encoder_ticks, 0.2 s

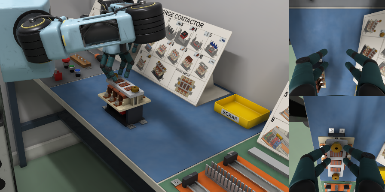R joints 103 25 -100 122 -83 85 -103, 333 -43 142, 3 -8 -100, 94 33 0, 31, tips 19 -23 131, 19 24 131, -19 23 131, -19 -24 131. L joints 130 35 -129 116 -65 67 81, 413 132 161, 0 0 -100, 96 28 0, 45, tips 19 31 131, 19 -30 131, -19 -30 131, -19 30 131. Torso joints 716. Base. Camera 9 -1178 681, 31 83 -47, 94 -34 3
3223,2333,915,3440,1102,3019,871,31,19,-23,131,19,24,131,-19,23,131,-19,-24,131,3527,2449,585,3365,1309,2805,2967,45,19,31,131,19,-30,131,-19,-30,131,-19,30,131,716,0,0,2048

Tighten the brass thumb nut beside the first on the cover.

3209,2336,922,3443,1058,3005,412,31,19,-23,132,19,23,131,-19,23,131,-19,-24,131,3526,2448,585,3365,1308,2805,2967,44,19,30,131,19,-30,131,-19,-30,131,-19,30,131,717,0,0,2048
